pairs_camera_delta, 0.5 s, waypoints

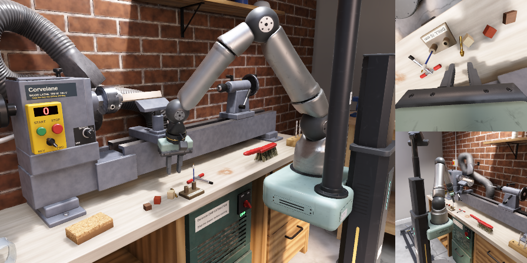R -84 135 1002, -9 90 43, -91 10 -40, 26. Base. Camera 451, -1 -97 -23

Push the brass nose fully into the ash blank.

position x=-8 y=+70 z=+30 rotation rx=-0.1 ry=-0.8 rz=-0.7 | base forward=+0 left=+0 turn_left=+0.0
